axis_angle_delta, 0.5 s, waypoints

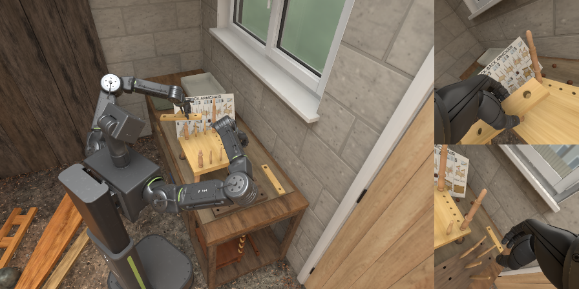R 481 -254 421, 0 0 -100, 99 -17 0, 22, tips 12 22 105, 18 56 105, 3 57 105, -11 57 102, -23 59 92. L 572 126 372, 1 -21 -98, -84 -53 10, 35, tips 12 -12 105, 17 -59 106, 3 -60 105, -10 -60 102, -23 -55 91. Base. Camera -284 -703 1243, 59 43 -68, 60 -80 2

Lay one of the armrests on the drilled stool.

right position: 0.0 -0.1 0.0; rotation: 0.97 -0.14 0.18 0.1; gripper: 2.2; thumb: 0.0 0.0 0.0; index: 0.0 0.0 0.0; middle: 0.0 0.0 0.0; ring: 0.0 0.0 0.0; little: 0.0 0.0 0.0
left position: 0.4 -7.2 -10.6; rotation: 0.00 -0.02 1.00 12.5; gripper: 2.0; thumb: 0.1 -2.3 -0.4; index: 0.0 1.4 -0.3; middle: 0.1 0.5 -0.1; ring: -0.1 0.3 -0.1; little: 0.0 0.0 0.0
base: 0.0 0.0 0.0
